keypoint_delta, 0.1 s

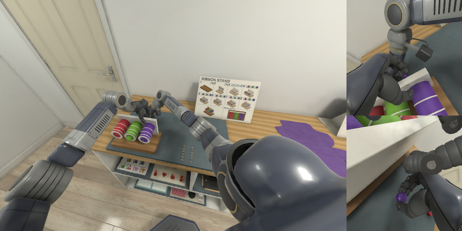R -169 580 565, -1 100 5, -100 0 -2, 18, tips 15 29 124, 24 61 125, 6 62 125, -10 40 59, -21 39 54. L -152 458 474, 17 98 -4, -21 0 -98, 38, tips 15 -21 124, 24 -74 126, 6 -74 126, -10 -40 66, -21 -39 60. Base. Head -33 42. Camera 634, 0 68 74, 100 0 0

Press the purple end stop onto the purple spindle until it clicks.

R543487516486498512515498515t502519494i498491497m500491496r500501499l500500499 L500505500503500509499500490t500495500i500505500m500506500r500500500l500500500 B500500500
